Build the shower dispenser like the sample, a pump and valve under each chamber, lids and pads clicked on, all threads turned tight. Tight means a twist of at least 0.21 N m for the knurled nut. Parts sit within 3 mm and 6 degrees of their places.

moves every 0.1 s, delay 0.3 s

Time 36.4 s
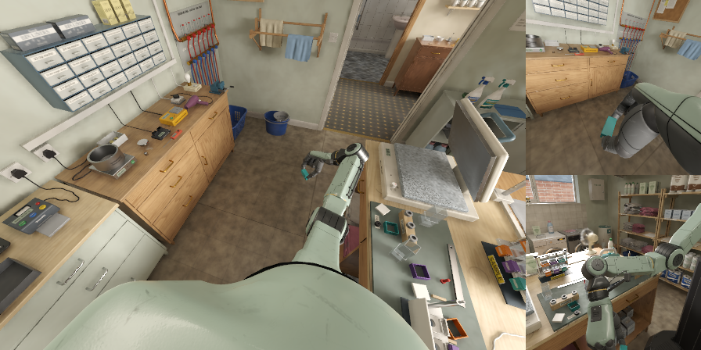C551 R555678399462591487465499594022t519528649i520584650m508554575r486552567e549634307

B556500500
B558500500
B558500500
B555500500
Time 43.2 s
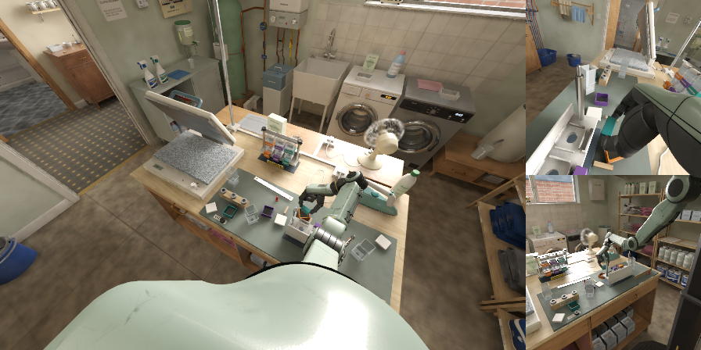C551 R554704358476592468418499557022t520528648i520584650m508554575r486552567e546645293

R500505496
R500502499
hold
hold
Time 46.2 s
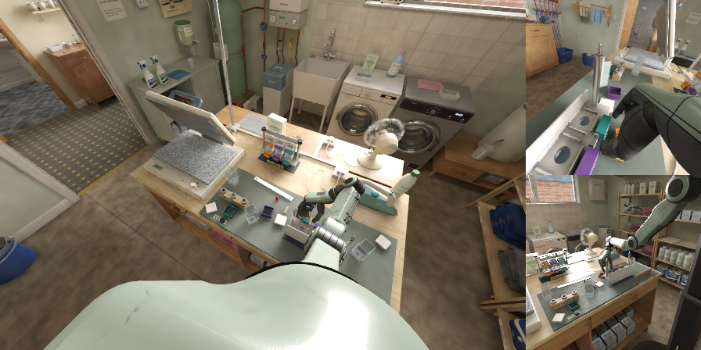C551 R556710354480592466413499550034t520520649i519592650m508553585r486550575e547643294

R500500500
R500500501
hold
hold
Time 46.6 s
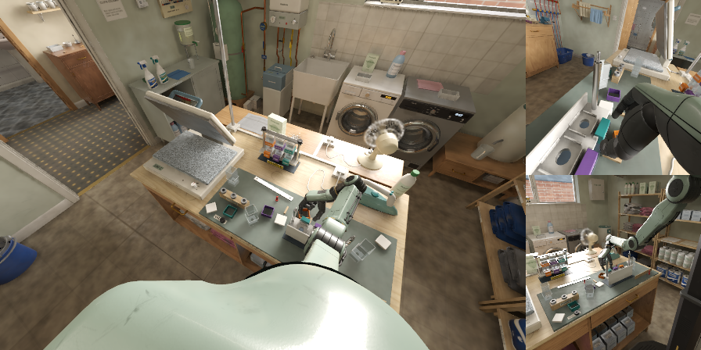C551 R556708354480592466413499550032t520521649i519592650m508552589r486548580e547644294

R499490501500501499500t500503500i500496500
R497481503501504499500t500505500i500495500
R491483508502511498500i500495500
R485490513504518497500t500504500i500495500
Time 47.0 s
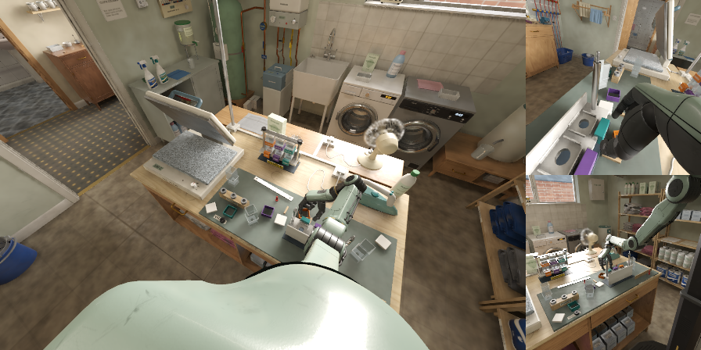C551 R556706355480592466414500551031t520521649i520591650m508552589r486548580e546644294

R479496518505524496500t499500500i500499500
R476502521505528495500t500508499i501491499m500500499r500500498
R475508523505530494500t500501500i500499500m500501500r501500500
R474512524505530493500t500503499i500496499r501500500
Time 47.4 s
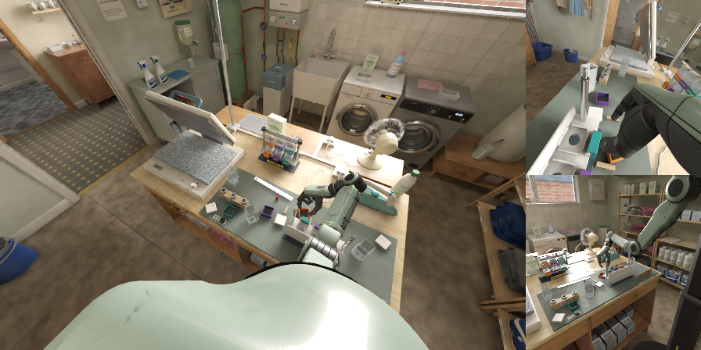C551 R550701361477594476429501570024t520526649i520585650m508552589r486548580e539652286

R473513524504531492500t500498500i500503500r500500501
R473513524503531492500i500502500
R475512523503528492500t500499501
R477512522502526492500
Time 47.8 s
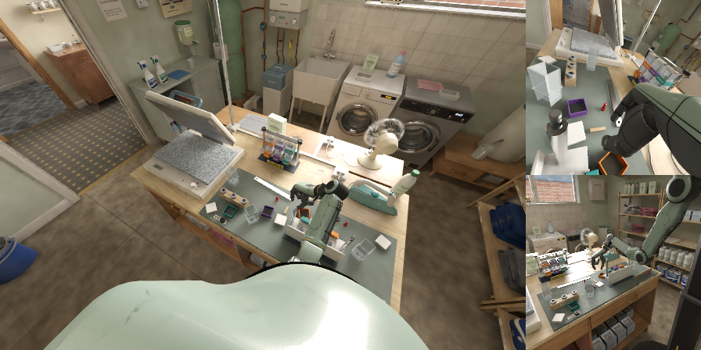C551 R539706372480598492468502595019t520529648i520582649m508553589r487548579e525661274

R478513521501525493500
R479513520500524493500
R481512519500522493500
R483511517500519494500
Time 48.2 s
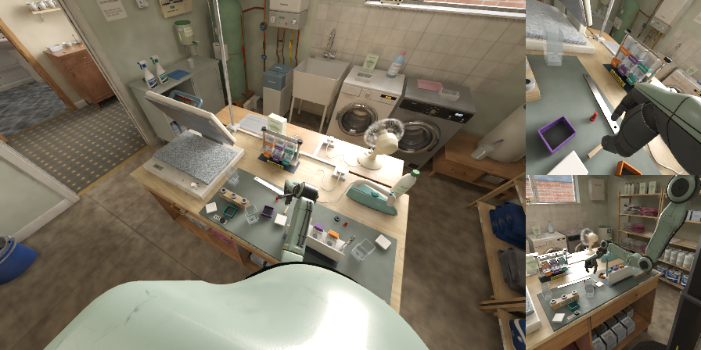C551 R530710381488599499503502600021t519528649i520584650m508553590r487548580e517664269

R486511514499515495500
R491511509499510497500
R495508505500506498500
hold
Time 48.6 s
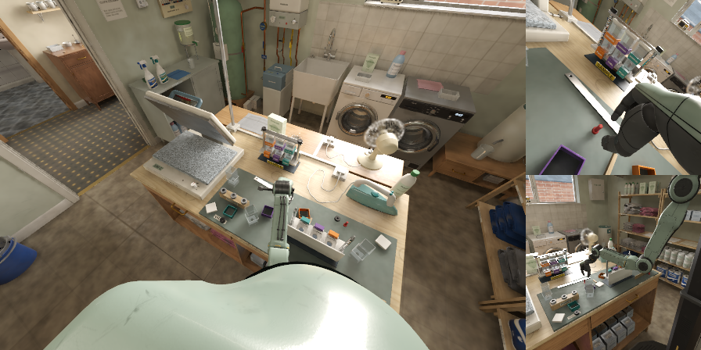C551 R523715388497600500534501594021t519528649i520584650m508553590r487548580e511663272

R499501500
hold
R500500500
hold
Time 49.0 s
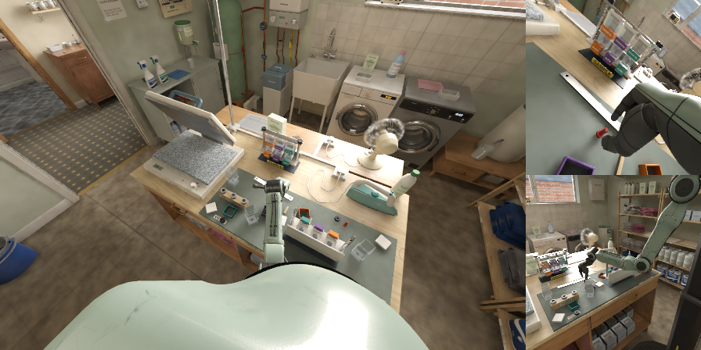C551 R521718390500600500541500591021t519528649i520584650m508553590r487548580e509662275

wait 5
R501500500
hold
hold
hold
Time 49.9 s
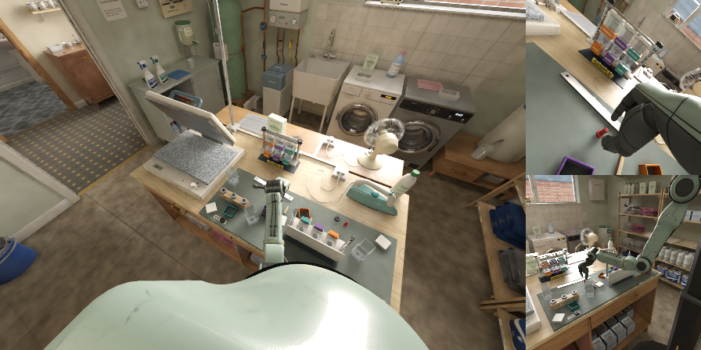C551 R521718390500600500541500591021t519528649i520584650m508553590r487548580e509662275

R500507500t500504500i500498501
R499514500500501499500t500506500i500497501
R500516500t500506500i500495500
R500515500t500505500i501493500
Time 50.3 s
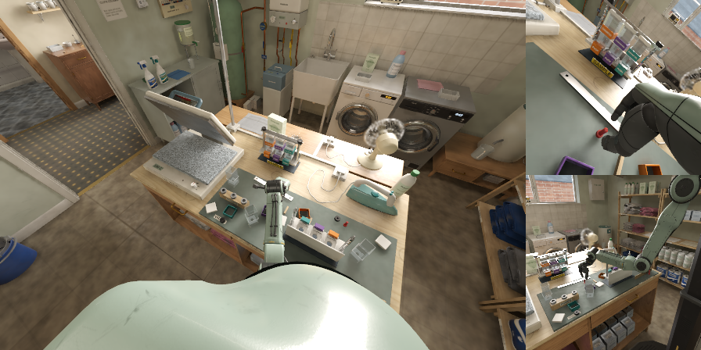C551 R521719390500600500541500591020t520529649i520584650m508553589r487548580e509662275

R500513500t500505500i501493500
R500509500t500504500i501494500
R500504500t500505500i501493500
Rt500505500i501494500
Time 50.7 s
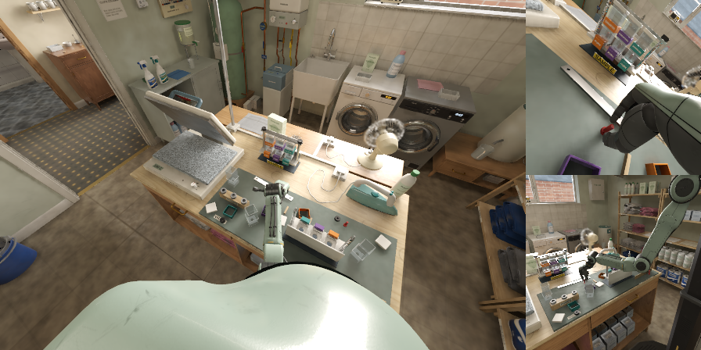C551 R521726390500600500542500591009t520536649i521576651m508553590r487548580e509662275

Rt499505500i500494500
Rt499505500i500494500
Rt500503499i500496499
Rt502509497i502490496m500499497r500500498
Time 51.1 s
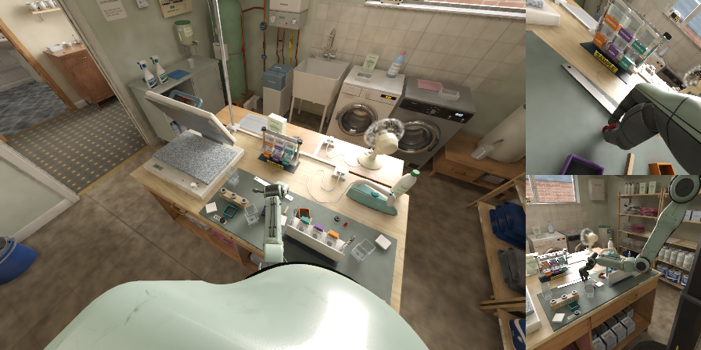C551 R521727391500600500542500591001t520542649i522569651m508553590r487548580e509662276

Rt502515495i503486494m500499496r500500496
Rt502516494i503485494
R500498500t502516494i502484494m500500496r500500496
R500496500m500500496r500500497
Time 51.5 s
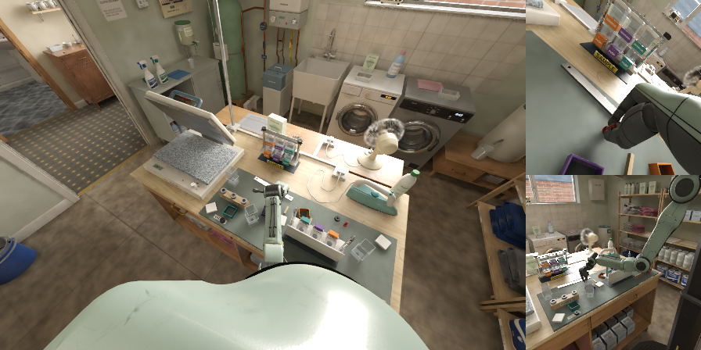C551 R521727390500600500542500591000t519543649i522567650m508552587r487549578e509662276

R500494500t503515495m500500496r500500497
R500493500m500500496r500501497
R500494500
R500496499m500500496r500501497
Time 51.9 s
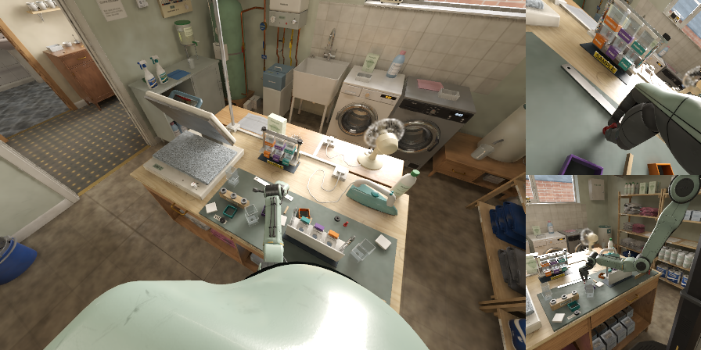C551 R521726391500600500542500591000t518543648i522567650m508552582r487549573e509662275

hold
R500499500t504515496m500501497r500501497
hold
hold
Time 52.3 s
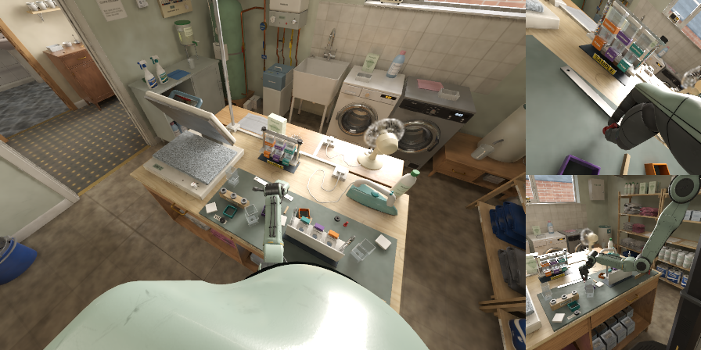C551 R521724390500600500542500591000t518543648i522567650m508552578r487550570e509662275

R492496500499500501500t504516495m500501499r500501499
R483492501
R474488501498501501500
R468487501497502501500
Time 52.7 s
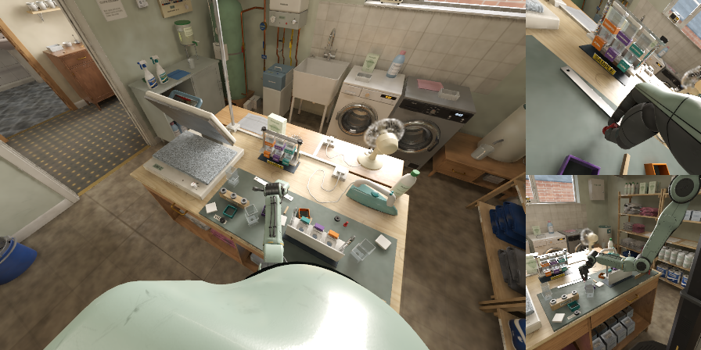C551 R519723390500600499542501591000t519543649i522567650m508554576r487551568e509662275

R461484502496502502500
R455483502495501502500
R451483502495501503500
R449483502495502503500
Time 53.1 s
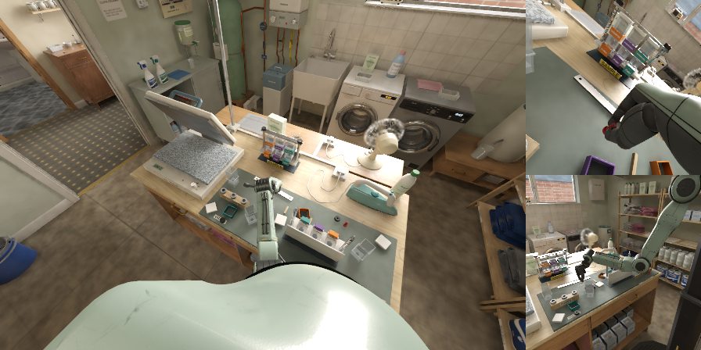C551 R506717391498600496544505590000t519543649i522567650m508554575r487551567e505661278

R449483501495502503500
R450484501495502503500
R453489502495502503500
R458494502496501502500
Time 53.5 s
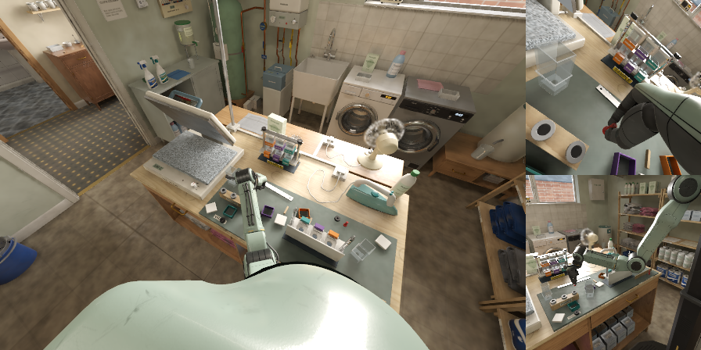C551 R486711391495599490546512588000t519543649i522567650m508554575r487551567e499658284

R466501501497501502500
R474508501497501502500
R484511500
R492510500
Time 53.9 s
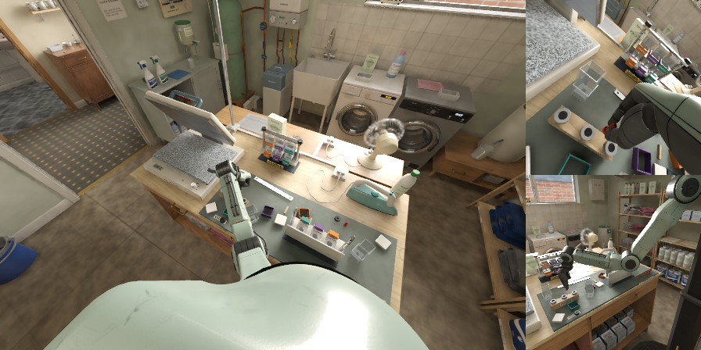C551 R465707391491598483548519586000t519543649i522567650m508554575r487551567e489652292

R498506500
R500501500500500501500
Rt505516495i502485495
hold
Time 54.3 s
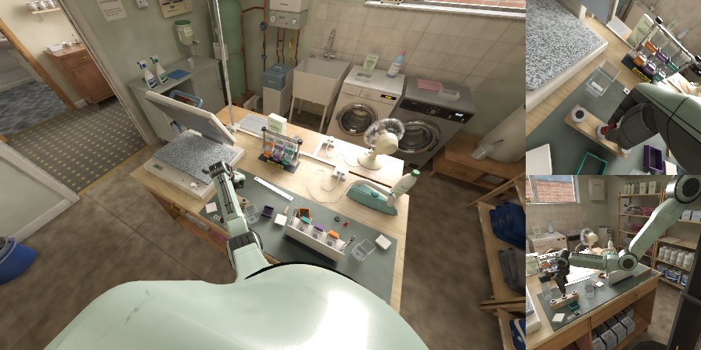C551 R460711391490598481548521585000t519543649i522567650m508554575r487551567e487651294

hold
hold
R501503500499500501500
R502505500497500501500
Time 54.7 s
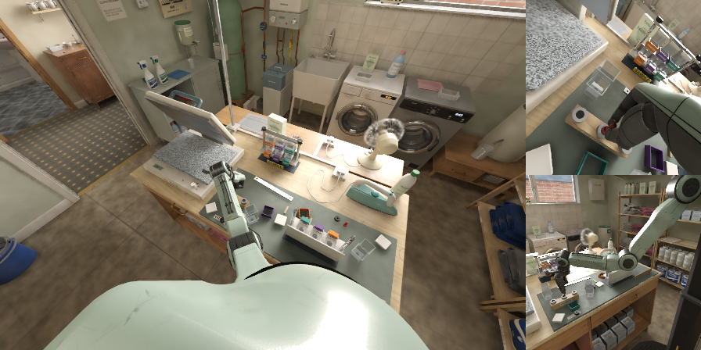C551 R460711391489598481548522585000t519543649i522567650m508554575r487551567e487651294

R502505500
R501503501
R501502502
R501500503
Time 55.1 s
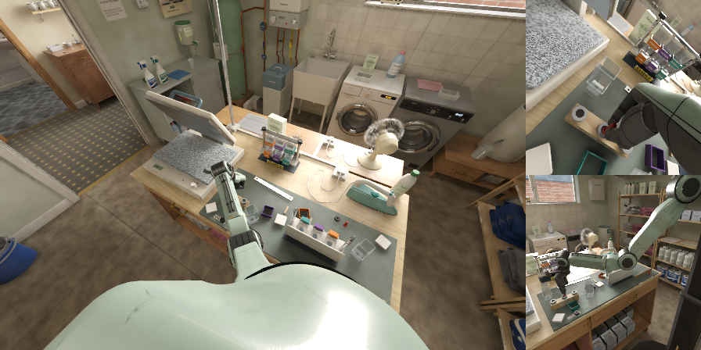C551 R460713391488597478548524584000t519543649i522567651m508554575r487551567e487650295

R502499503
R502500503501500500500
R500500500505500498500
R498499497509500495500
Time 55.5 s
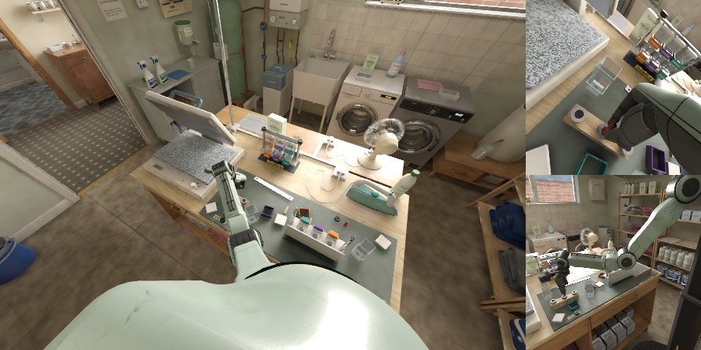C551 R461713392488597478548524584000t520543649i522567651m508554575r487551567e487649296

R497500495512500493500
R498501494513501493500
R498501494511500494500
R497502495509500495500
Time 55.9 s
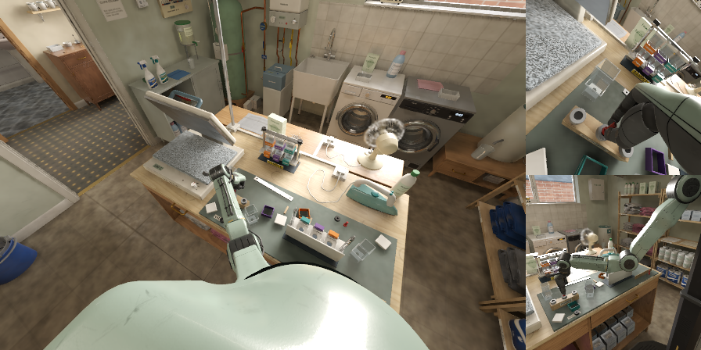C551 R461713392494599490549512586000t520543649i522567651m508554575r487551567e487653290

R497502497506500497500
R498503498503500498500
hold
hold
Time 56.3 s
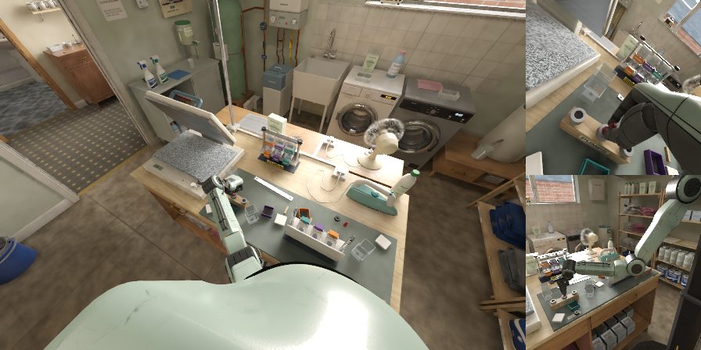C551 R460713390501600504549496587000t520543649i522567651m508554575r487551567e486657283

hold
R500501500t502508498i501492498
R500500500t499500500i500499500
Rt500499500i500501500
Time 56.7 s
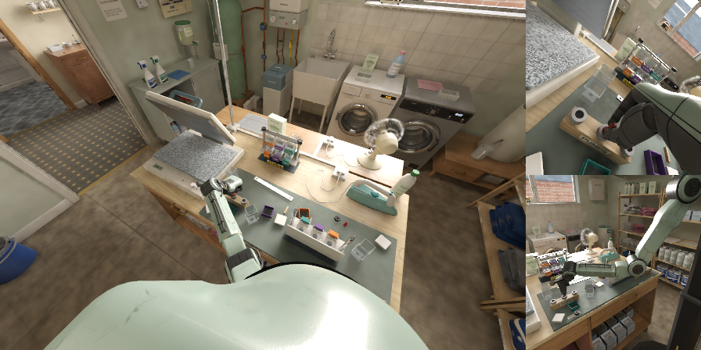C551 R460714390502600505549495587000t520543649i522567651m508554575r487551567e486657282

hold
R501500500t501499500
R501498500i500501500
R500494500499500500500t500495499i499505499m500500501r500500501
R500489500t500493500i499508499m500500502r500498506
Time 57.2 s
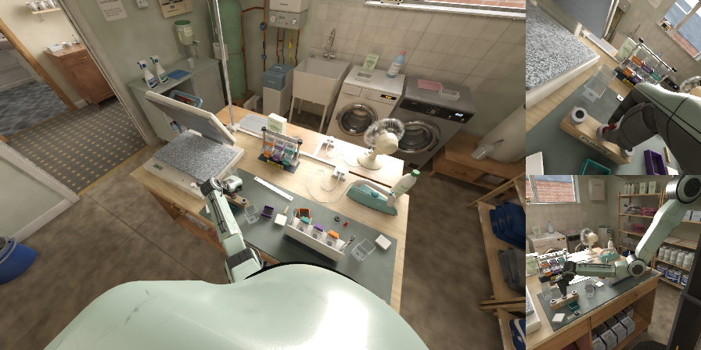C551 R460713390502600505549495587002t520541649i522569651m508554575r487551567e486657282

R500486501498500501500t500496500i499506500m500498508r500497508
R500486501t500500501i500502500m500499505r500497508
R500490501498500501500t500502500m499499508r500499506
R501495500498500501500m499500506r500500504
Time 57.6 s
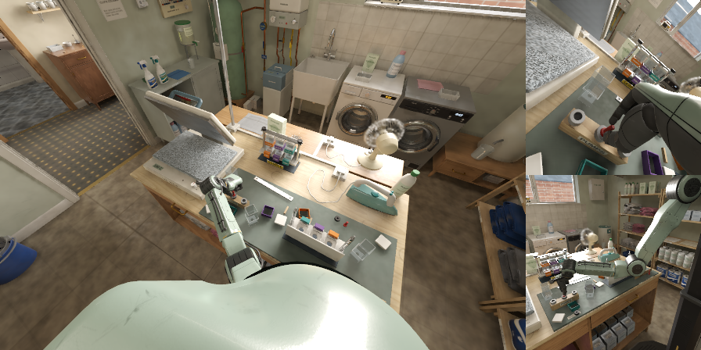C551 R460710390502600503549496587010t520536649i521575650m509554577r487550571e486657283

R501498500498500501500m500500506
hold
Rm500500502r500500501
hold
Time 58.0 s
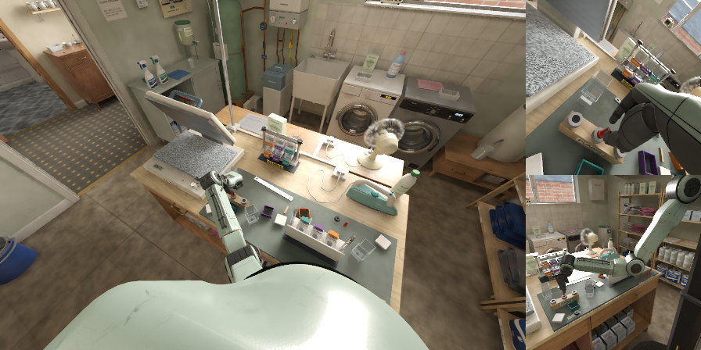C551 R460706390500600500549500587008t520537649i521576650m508552587r487548579e486656285

hold
Rt500503500i500497500
Rt499505500i500495500
hold
Rt500505500i501495500
Rt500505500i500495500
